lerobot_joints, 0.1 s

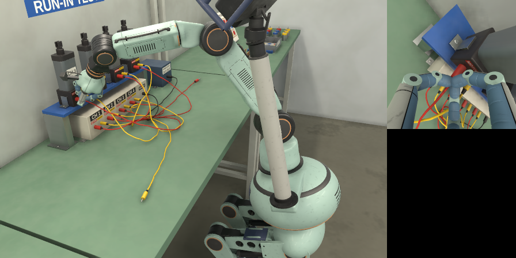R joints -33 16 70 -37 57 116, 622 244 163, 59 -10 -80, 23 -93 28, 0, tips 0 -6 133, 8 3 128, -4 8 134. Torso joints 30. Base. Camera -189 1077 631, 36 -80 -48, -92 -40 -3
{"j1.pos": -33.5, "j2.pos": 16.4, "j3.pos": 70.5, "j4.pos": -36.9, "j5.pos": 56.7, "j6.pos": 116.2, "grip.pos": 0, "thumb_x.pos": 0.0, "thumb_y.pos": -6.3, "thumb_z.pos": 133.0, "index_x.pos": 8.1, "index_y.pos": 3.0, "index_z.pos": 127.9, "middle_x.pos": -3.8, "middle_y.pos": 8.4, "middle_z.pos": 134.1, "t1.pos": 29.6, "forward.pos": 0.0, "left.pos": 0.0, "turn_left.pos": 0.0}

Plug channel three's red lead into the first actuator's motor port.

{"j1.pos": -33.6, "j2.pos": 15.9, "j3.pos": 71.2, "j4.pos": -37.0, "j5.pos": 56.5, "j6.pos": 116.4, "grip.pos": 6, "thumb_x.pos": 0.0, "thumb_y.pos": -15.9, "thumb_z.pos": 132.6, "index_x.pos": 14.6, "index_y.pos": 8.5, "index_z.pos": 131.4, "middle_x.pos": -12.3, "middle_y.pos": 8.4, "middle_z.pos": 131.6, "t1.pos": 29.6, "forward.pos": 0.3, "left.pos": 0.0, "turn_left.pos": 0.0}
